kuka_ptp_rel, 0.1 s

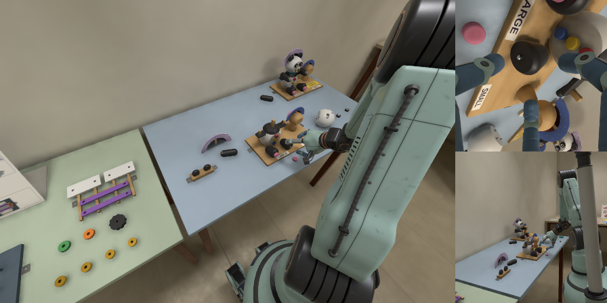R joints 62 26 128 93 41 -145, 317 -340 85, 64 -1 -77, 77 -1 64, 60, tips 0 -38 147, 33 19 147, -33 19 147. Torso joints 273. Base. Head -31 52. Camera 37 171 675, 53 -32 -79, -51 -86 0

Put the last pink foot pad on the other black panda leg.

PTP_REL {A1 0.63, A2 0.81, A3 -1.13, A4 -2.35, A5 0.77, A6 7.64}
